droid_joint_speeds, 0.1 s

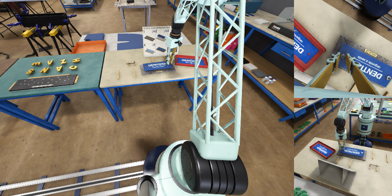R joints 11 48 84 0 48 -32, 909 -167 954, 0 0 -100, -35 93 0, 26. Torso joints 146. Base. Camera 52 199 1565, 57 -9 -81, -15 -99 0

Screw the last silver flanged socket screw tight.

[0.00, -0.02, 0.04, 0.01, -0.06, -1.54, 0.85, 0.000, 0.000, 0.000, 0.00]
